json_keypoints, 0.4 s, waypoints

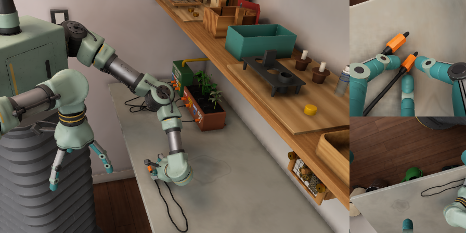R 386 -122 1150, 0 0 -100, 0 100 0, 142, tips 0 -82 147, 71 41 147, -71 41 147. L 381 304 820, -63 47 -62, -49 38 78, 23, tips 0 19 146, 17 -10 147, -17 -10 147. Base. Camera 902 -577 1765, -39 73 -56, 86 51 7
{"right": {"points": [385.9, -122.4, 1270.4, 385.7, -203.4, 1150.4, 385.5, -41.3, 1150.5], "thumb": [0.0, -81.8, 146.7], "index": [70.7, 40.8, 146.7], "middle": [-70.7, 40.8, 146.7]}, "left": {"points": [456.9, 248.0, 894.3, 370.8, 312.3, 836.6, 392.0, 296.2, 803.0], "thumb": [0.0, 19.3, 146.3], "index": [17.3, -9.5, 147.0], "middle": [-16.6, -9.5, 146.7]}, "base": [0.0, 0.0, 0.000]}

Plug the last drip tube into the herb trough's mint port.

{"right": {"points": [386.0, -123.6, 1270.2, 385.7, -204.6, 1150.2, 385.6, -42.5, 1150.3]}, "left": {"points": [455.9, 247.8, 888.9, 370.0, 312.3, 831.2, 391.2, 296.1, 797.5], "thumb": [0.0, 19.2, 146.3], "index": [16.4, -10.1, 146.5], "middle": [-17.4, -9.8, 146.9]}, "base": [0.0, -0.2, 0.000]}
